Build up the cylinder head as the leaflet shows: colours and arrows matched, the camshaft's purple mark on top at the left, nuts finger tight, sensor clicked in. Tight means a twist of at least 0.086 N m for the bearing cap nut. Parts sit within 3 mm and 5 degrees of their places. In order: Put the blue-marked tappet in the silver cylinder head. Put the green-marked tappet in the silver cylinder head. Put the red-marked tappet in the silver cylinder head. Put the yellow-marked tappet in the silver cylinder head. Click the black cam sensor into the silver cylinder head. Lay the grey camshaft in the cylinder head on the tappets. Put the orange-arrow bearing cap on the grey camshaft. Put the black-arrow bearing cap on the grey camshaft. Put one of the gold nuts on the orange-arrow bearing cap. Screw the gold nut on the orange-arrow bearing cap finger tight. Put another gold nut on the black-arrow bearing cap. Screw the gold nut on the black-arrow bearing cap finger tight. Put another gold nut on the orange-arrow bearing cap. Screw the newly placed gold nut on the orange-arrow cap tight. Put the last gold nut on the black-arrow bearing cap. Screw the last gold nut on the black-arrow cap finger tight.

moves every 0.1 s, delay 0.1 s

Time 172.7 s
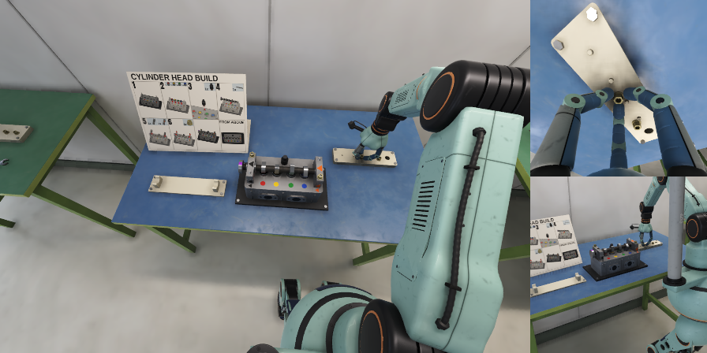C561 R601675373500600500592500540016t500484647i514508647m487508647e580555311

Rt500506500i495497500m505497500
Rt500503500i495497500m503498500
Rt500503498i495497497m505497497
Rt500507496i491495494m509494494
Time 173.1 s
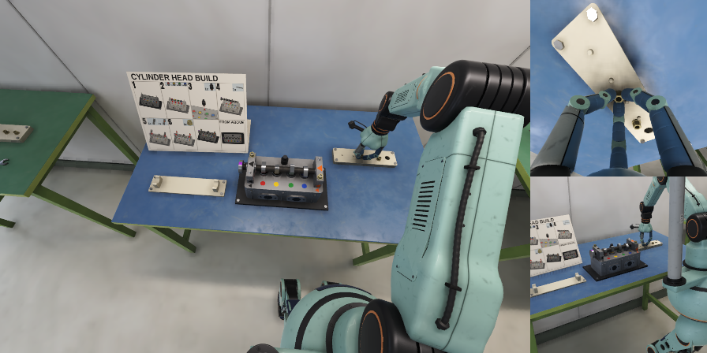C561 R601674373500600500592500540010t500487648i511506648m489507648e580555311

R500499500500498500500t500510494i488493492m512492492
R498490499500491500500i489494493m512493493
R494481497500483500500t500509495
R489479495500471500500
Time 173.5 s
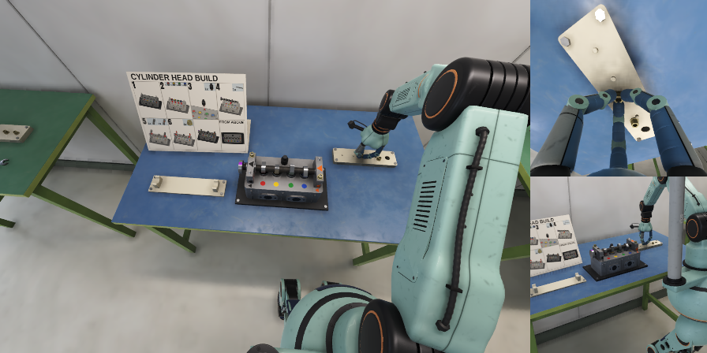C561 R600672372500600501588500548008t500488646i510506647m490506647e580553310

R484482493499460501500t500508496
R481484492499456501500
R481485491500455500500
R481484491500455500500
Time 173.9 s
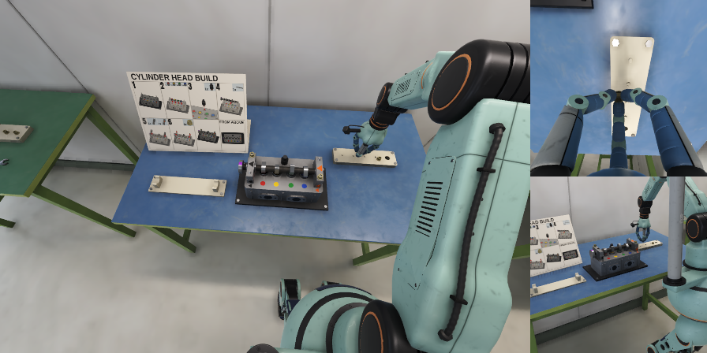C561 R592663369500600501539499592008t500488646i510506646m490506647e575543305

R481485492499455501500
R481485492499456501500
R480486491500456501500
R480486491500456500500
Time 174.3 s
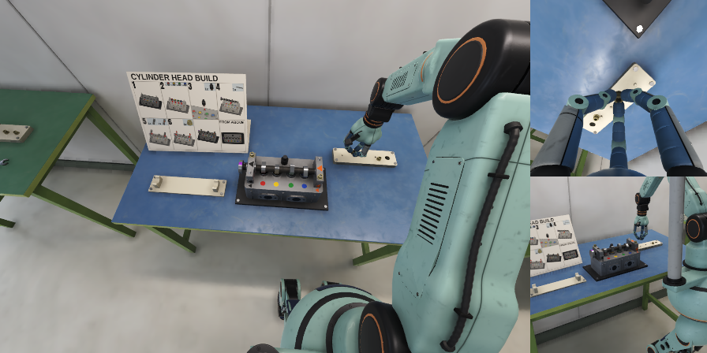C561 R583657365500600500472500596008t500488646i510506646m490506647e570536301

R481486491499455500500
R481486492499456501500
R480486492500456501500
R480486491500455500500
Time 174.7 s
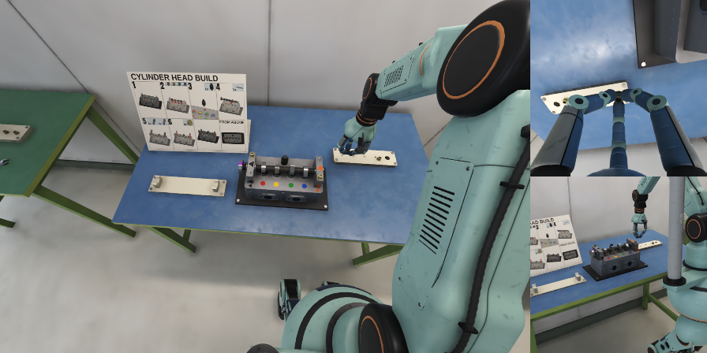C561 R576651361500600500423500564008t500488646i510506646m490506647e567532298

R481486491499455500500
R480486491499456501500
R480486491500456501500
R480487491500455501500
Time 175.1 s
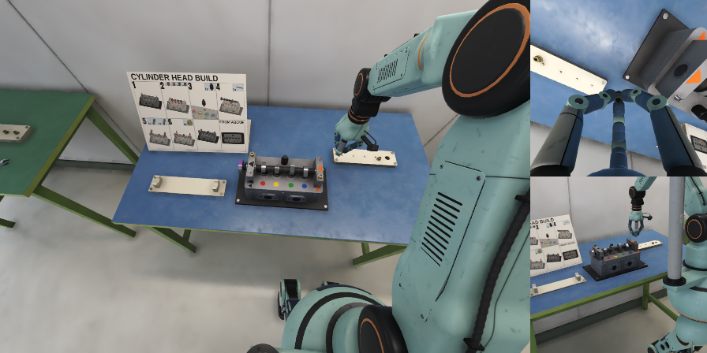C561 R567645357500600500400500502008t500488646i510506646m490506647e562527293

R480487491499455500500
R480487491499456500500
R480487491500456501500
R479488491500455501500
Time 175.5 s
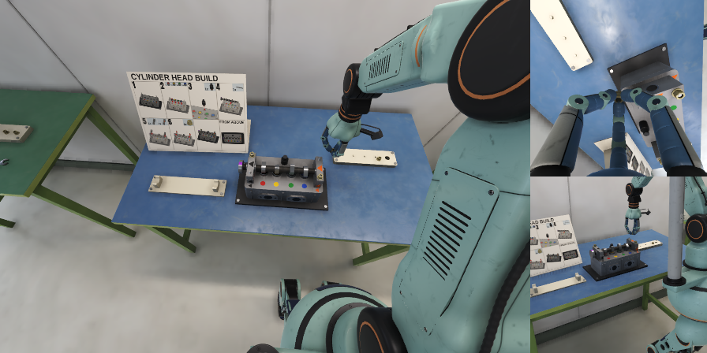C561 R557639353500600500426500432008t500488646i510506646m490506647e558521286

R479489491500456501500
R481493491499460500500
R484497492499466500500
R490500496500480501500
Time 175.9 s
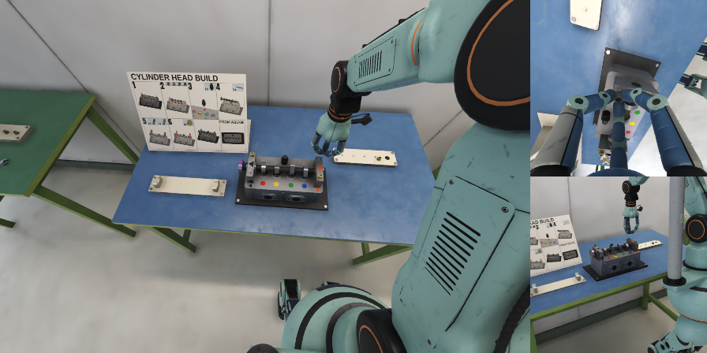C561 R549635349501600500478500403008t500488646i510506646m490506647e555518282

hold
hold
hold
R500508499
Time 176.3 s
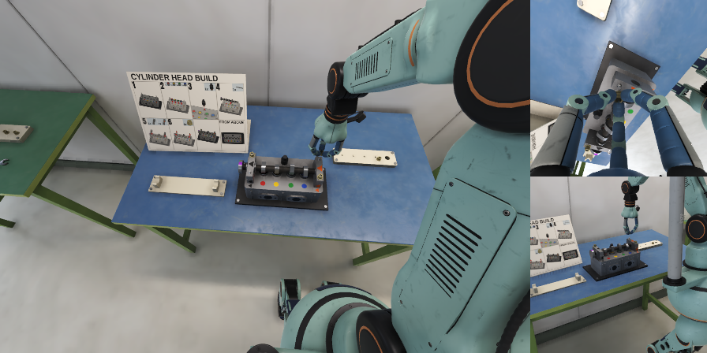C561 R548635349500600500483500401008t500488646i510506646m490506647e554518282

R500515499
R500516500
R501512500
R501508500i490493494m512493493
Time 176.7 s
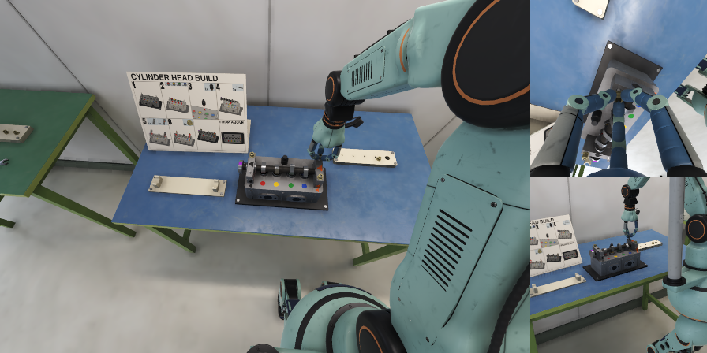C561 R548641348500600500483500401008t500488646i510506646m490506647e554520285

R500505500
R500502500500505500500
R500502500500514500500
R500502500500531499500
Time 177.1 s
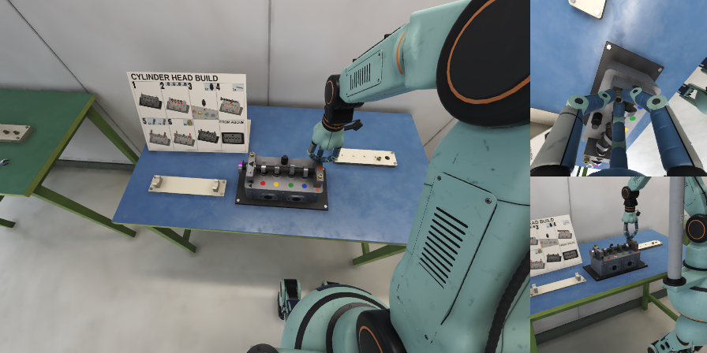C560 R548642349500600500477500403008t500488646i511505646m490506647e554521286

R500501500500548499500
R500501500500555500500
R500501500500557500500
R500501500500557499500i489495494m510492493
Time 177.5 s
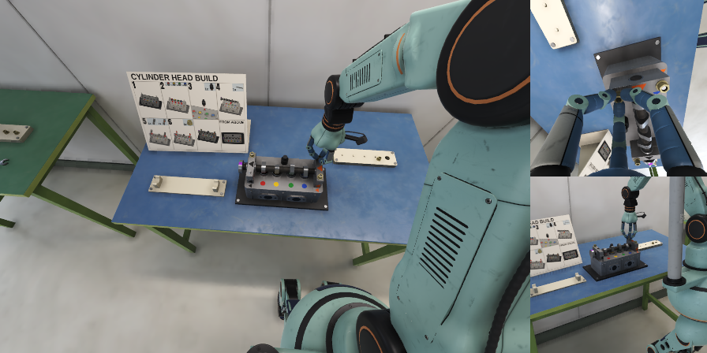C561 R548643349500600500420500440008t500488646i511505646m491506646e554521286

R500502500500558499500
R500501500500557500500
R500501500500558500500
R500501500500558500500
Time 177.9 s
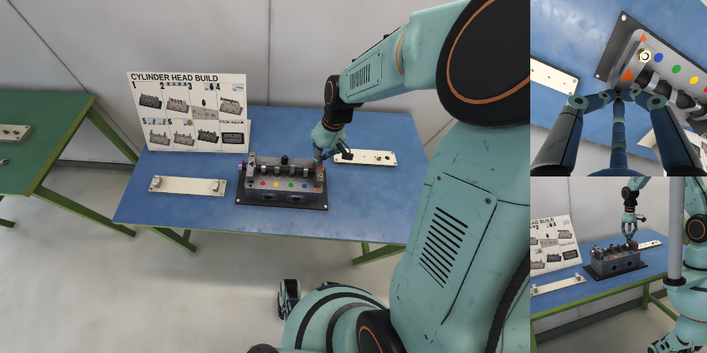C561 R548643349500600500405500532008t500487646i511505646m490506646e554521286

R500501500500557499500
R500501500500557499500
R500501500500558500500
R500501500500557500500
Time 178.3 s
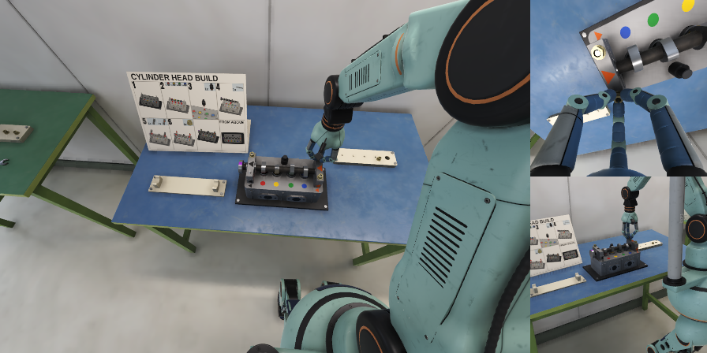C561 R548643349500600500462500592008t500487646i511505646m490506646e554521286

R500501500500558500500
R500501500500557500500
R500501500500557499500i489496495m510493494
R500501500500557499500
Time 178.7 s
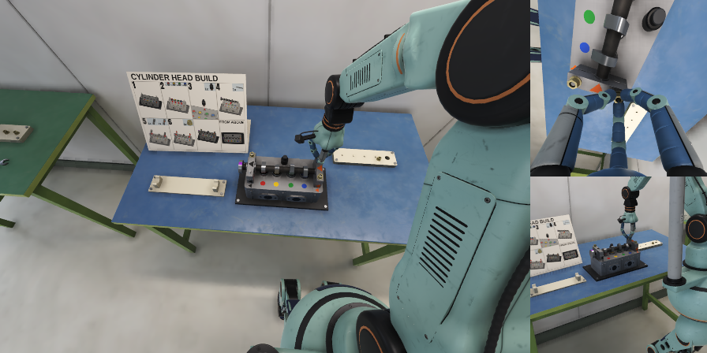C560 R548643349500600500545500589008t500487646i511505646m490506646e554521286

R500501500500557500500
R500501500500558500500
R500501500500557499500
R500501500500557499500
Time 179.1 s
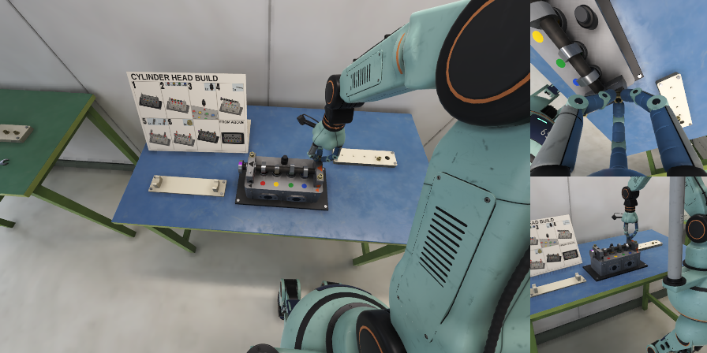C560 R548643349500600500594500535008t500488646i511506646m490506646e554521286

R500501500500558499500
R500501500500558499500
R499501500500553499500
R500501500501533499500
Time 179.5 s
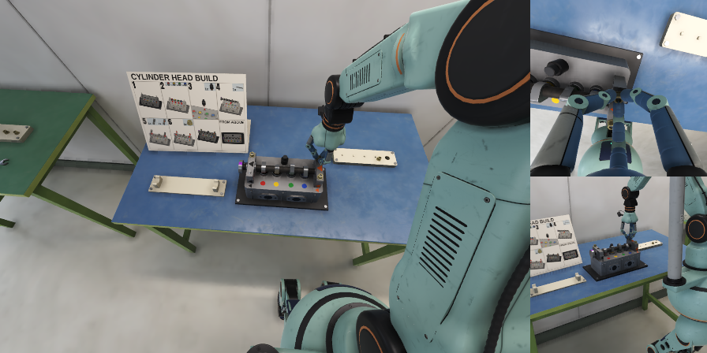C560 R548643348500600500588500453008t500488646i511506646m490506646e554521286

R500501500500513500500
hold
R500501500500500500500
hold
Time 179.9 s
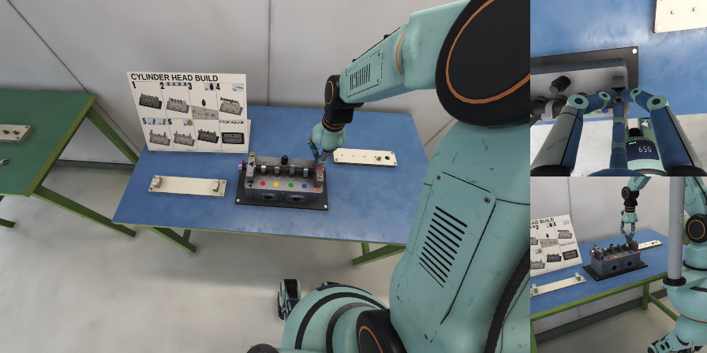C561 R548643348500600500577500436008t500488646i510506646m490506646e554521286

Rt500507497i492496496m508494496
R500500500500498500500t500502499i497499499m503498499
R500499500500492500500t500499500i501501500m499501500
R500499500500473500500t500497500i503502500m497501500
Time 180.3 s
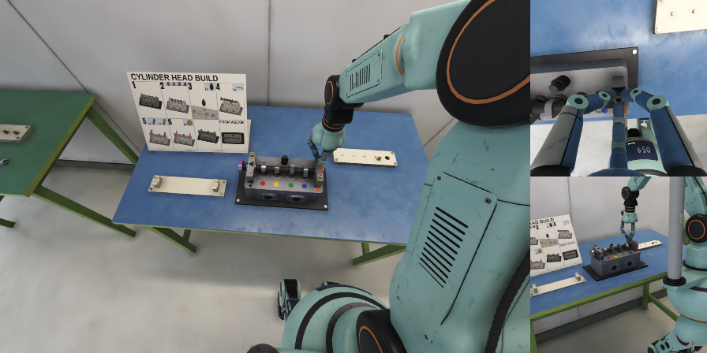C561 R548643348500600500580500440010t500487647i511507647m489506647e554521286

R500499501500453500500t500495500i504502500m496502500
R500500501500444501500
R500500500499442501500t500498500i502501500
R500500500499442501500i501501500m499501500
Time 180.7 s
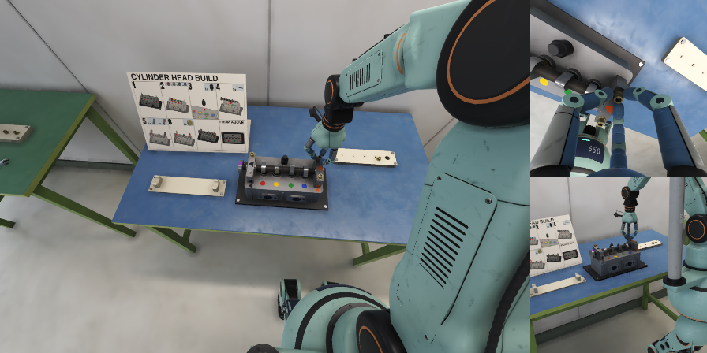C561 R548642349500600500599500514019t500482647i515508647m485508647e554521286

R500500500500442501500i501501500m499501500
R500500500500442501500
R500500500500442500500
R500500500500442500500
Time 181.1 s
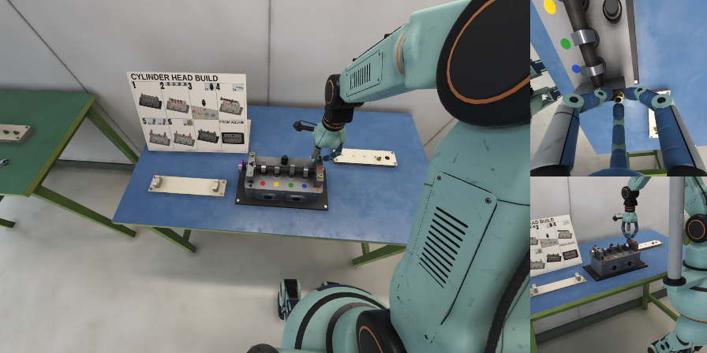C561 R548642349500600500552500585020t500482647i516509647m485509647e554521286

R500500500500443501500
R500500500500442501500
R500500500500442501500
R500500500499443500500
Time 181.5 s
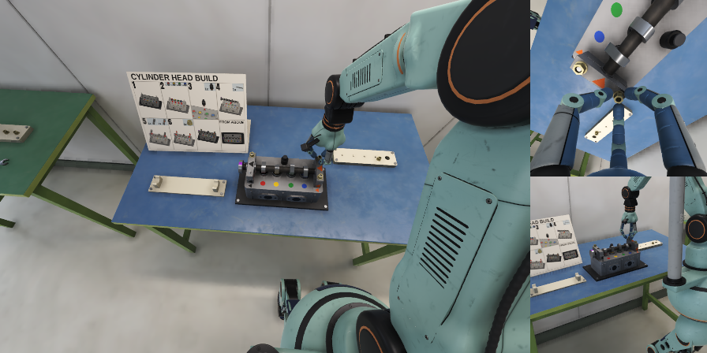C561 R548642349500600500479500598020t500482647i516509647m484509647e554521286

R500500500500442500500
R500500500500442501500
R500500500500442501500
R500500500500442500500
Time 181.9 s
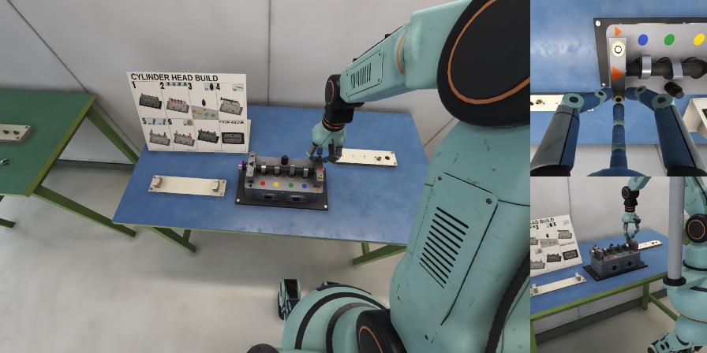C561 R548642349499600500407499536020t500482647i516509647m484509647e554521286

R500500500500443500500
R500500500500441500500
R500500500500441500500
R500500500500442501500
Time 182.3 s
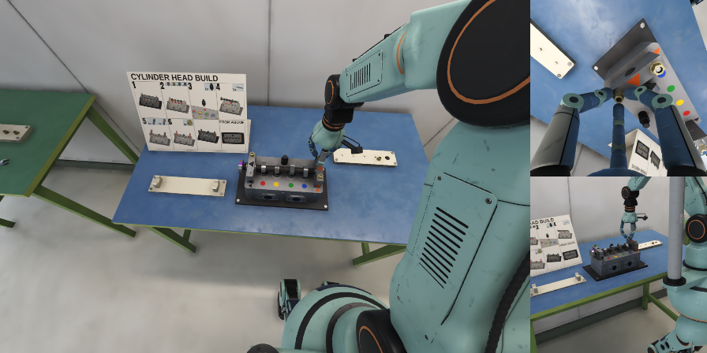C561 R548642349500600500407500462020t500482647i516509647m484509647e554521286

R500500500499442501500
R500500500500442500500
R500500500500446500500
R500500500500466500500
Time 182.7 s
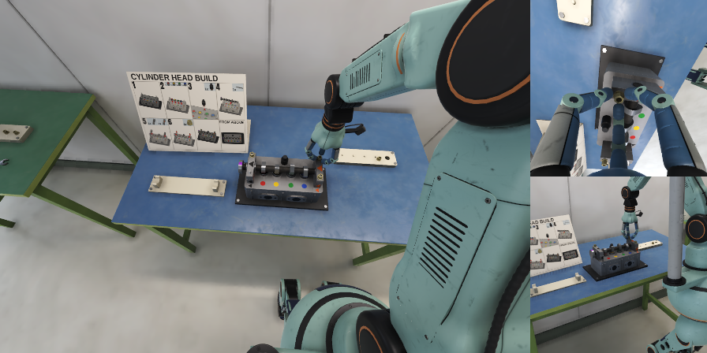C561 R548642349500600500469500405020t500482647i516509647m484509647e554521286

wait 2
R500500500500500500500
hold
Rt500505500i495497500m505497500
R500500499500501500500
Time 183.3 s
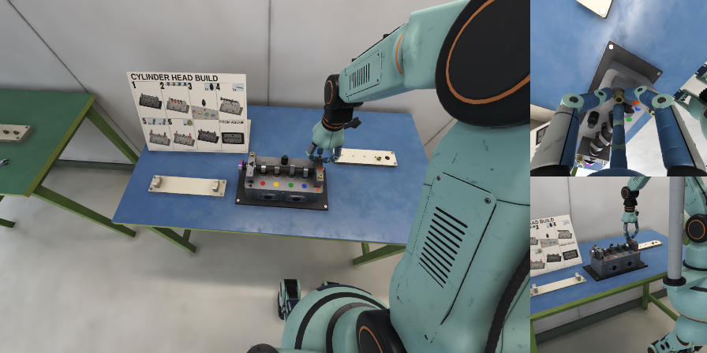C561 R548642349500600500489500401020t500482647i516509647m485509647e554521286

R499500499500502500500t500505500i495497500m505497500
R499500500500506500500t500505500i495497500m505497500
R500500500500514500500t500500499i499499499m506497499
R500500500500531500500t500503498i495497497m505497497
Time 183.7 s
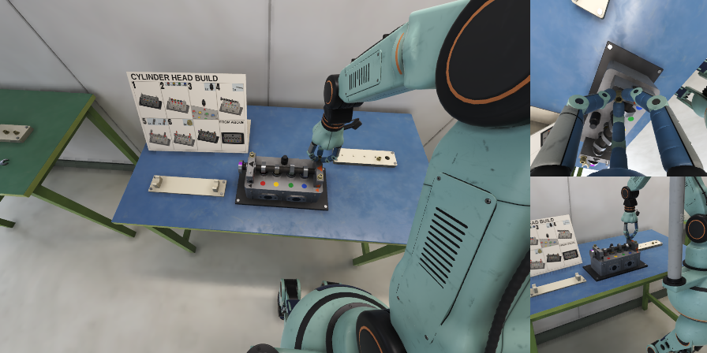C561 R548642348500600500478500403010t500487647i512506648m490507648e554521286

R500501500500548500500t500507496i490495494m508494494
R500501500500556500500m508494494
R500500500500557499500t500508496i489495494m509494494
R500500500500557499500t500509496i488495494m510493494
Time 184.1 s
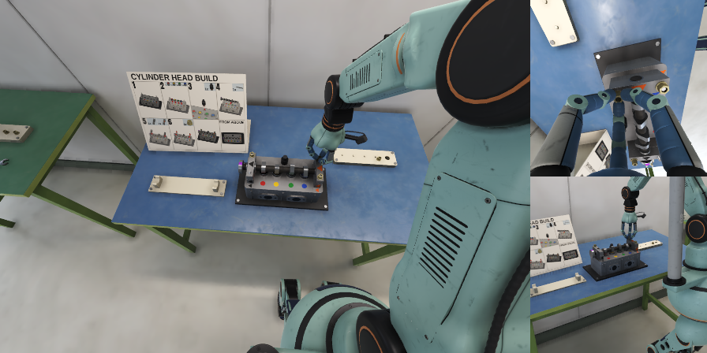C561 R548643348500600500416500446009t500487646i511506647m490506647e554521286

R500500500500557499500
R500500500500556499500
R500500500500558500500
R500500499500557500500
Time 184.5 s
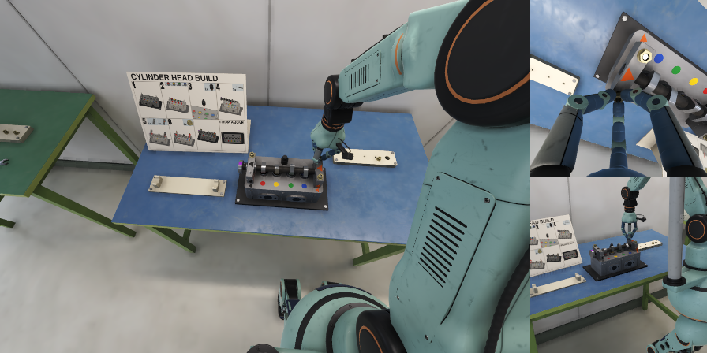C561 R548643349500600500402500519008t500487646i510506646m490506647e554521286

R500500499500557499500
R500500499500557499500
R500500499500557499500
R500500500500556500500
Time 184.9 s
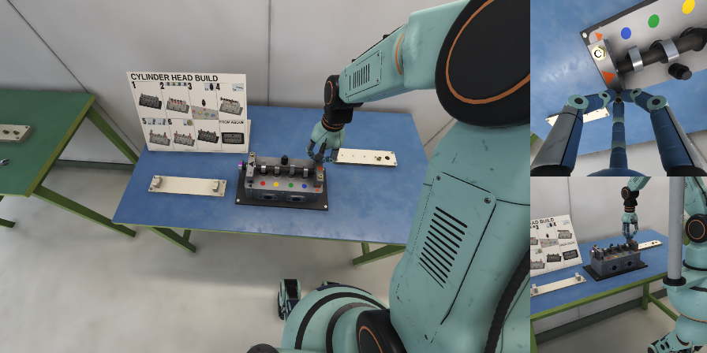C561 R548643348500600500460500592008t500488646i510506646m490506647e554521286

R500500500500557500500i490493494m512492493
R500500499500557499500
R499500499500558499500
R499500500501557499500
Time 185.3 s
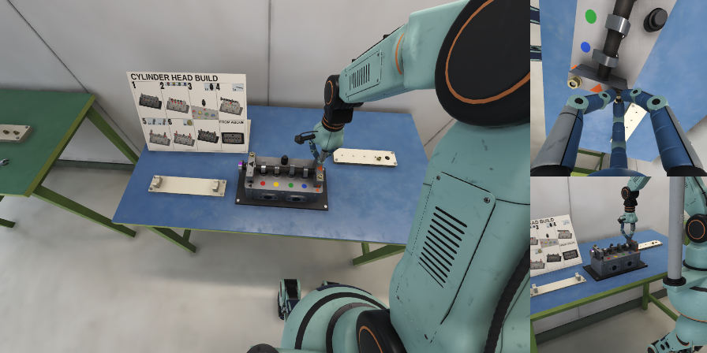C561 R548643348500600500544500590008t500488646i510506646m490506647e554521286

R500500500501556499500
R500500500500557500500
R499500500500558500500
R499500500500557499500
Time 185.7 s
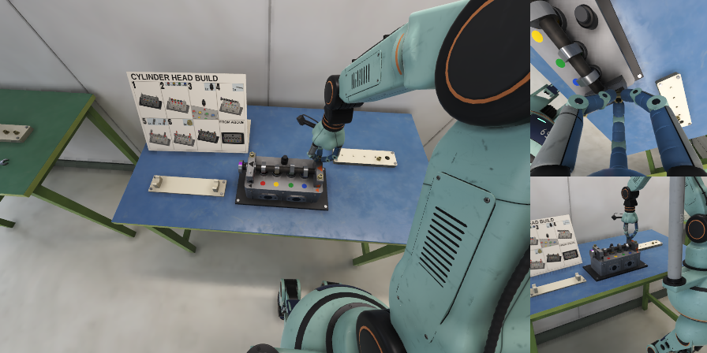C561 R548643348500600500594500535008t500488646i510506647m490506647e554521286

R499500500501557499500
R499500500501557499500
R500500500500552500500
R500500500500533500500
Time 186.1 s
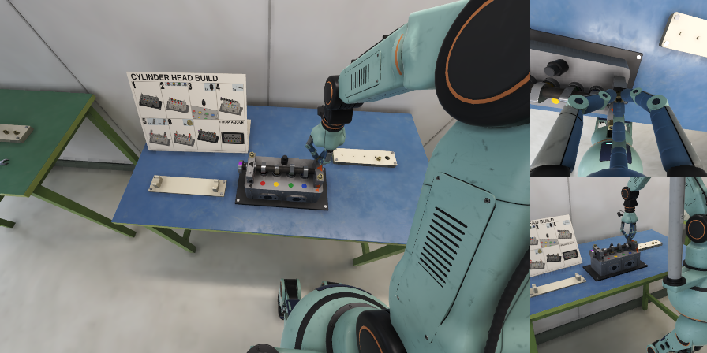C561 R548643348500600500583500445008t500488646i511506647m490506647e554521286

Ri488494494m511492493
Rt500507497i490496495m509493494
R500500500500500500500t500506497i492496496m507494495
hold
